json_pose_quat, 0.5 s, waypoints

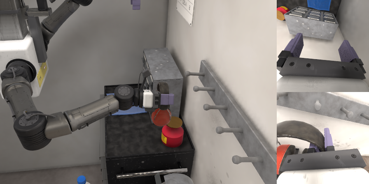R 667 -481 431, 99 -8 -7, -5 -90 43, 11. L 605 141 619, 0 0 -100, 0 100 0, 94. Base. Camera 456 -1242 983, 10 83 -55, 99 -12 0
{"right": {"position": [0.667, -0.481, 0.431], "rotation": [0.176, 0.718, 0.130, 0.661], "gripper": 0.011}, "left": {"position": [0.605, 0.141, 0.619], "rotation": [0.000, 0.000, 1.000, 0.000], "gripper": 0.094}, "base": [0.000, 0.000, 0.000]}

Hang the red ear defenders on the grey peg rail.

{"right": {"position": [0.733, -0.507, 0.462], "rotation": [0.194, 0.637, 0.247, 0.704], "gripper": 0.000}, "left": {"position": [0.605, 0.142, 0.619]}}
